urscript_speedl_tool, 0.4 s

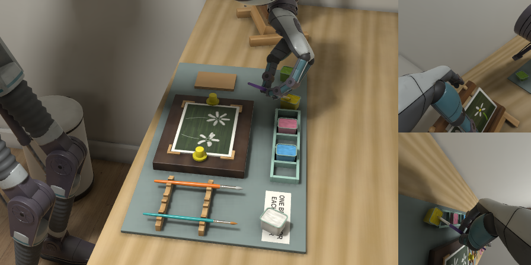R 156 685 1008, -50 76 -41, 64 1 -77, 3, tips 21 44 153, 33 68 154, 8 68 154. L 232 558 1443, 0 100 0, -96 0 29, 119, tips 21 13 152, 30 -130 154, 6 -130 154. Camera 781, -1 63 78, 100 1 0

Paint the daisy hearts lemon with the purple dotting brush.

speedl(in_tool([-0.042, -0.010, -0.005, 0.00, 0.00, 0.00]), a=5) # right
rq_move(255) # right
set_thumb([0.000, 0.000, 0.000]) # right
set_index([0.000, 0.000, 0.000]) # right
set_middle([0.000, 0.000, 0.000]) # right
speedl(in_tool([0.000, 0.000, 0.000, 0.00, 0.00, 0.00]), a=5) # left
rq_move(0) # left
set_thumb([0.000, 0.000, 0.000]) # left
set_index([0.000, 0.000, 0.000]) # left
set_middle([0.000, 0.000, 0.000]) # left
